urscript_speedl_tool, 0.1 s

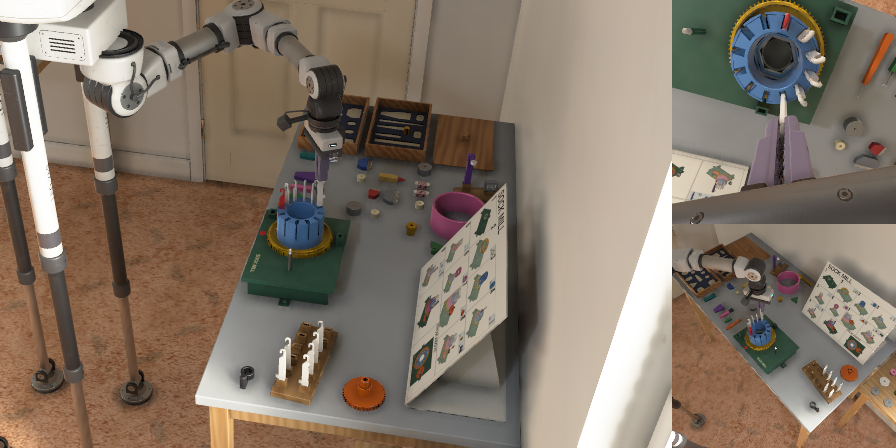R 24 1055 1611, 1 100 0, -36 0 93, 4. Base. Camera 1272, 3 59 80, 100 -5 0

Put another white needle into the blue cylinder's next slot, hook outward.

speedl(in_tool([0.001, -0.001, 0.024, 0.00, 0.00, 0.00]), a=5)
rq_move(255)
set_base([0.000, 0.000, 0.00])
